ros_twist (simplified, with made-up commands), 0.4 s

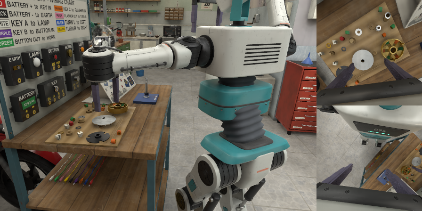R 305 -21 1222, 0 0 -100, 0 100 0, 128. L 306 474 910, 1 -1 -100, 62 -79 1, 115. Base. Camera -633 664 1264, 85 -40 -36, -42 -91 1

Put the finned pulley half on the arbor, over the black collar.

right_twist: {linear: {x: 0.000, y: 0.000, z: 0.000}, angular: {x: 0.00, y: 0.00, z: 0.00}}
right_gripper: {position: 0.128}
left_twist: {linear: {x: -0.041, y: 0.052, z: -0.071}, angular: {x: 0.00, y: 0.01, z: -0.03}}
left_gripper: {position: 0.115}
cmd_vel: {linear: {x: 0.000, y: 0.000}, angular: {z: 0.000}}
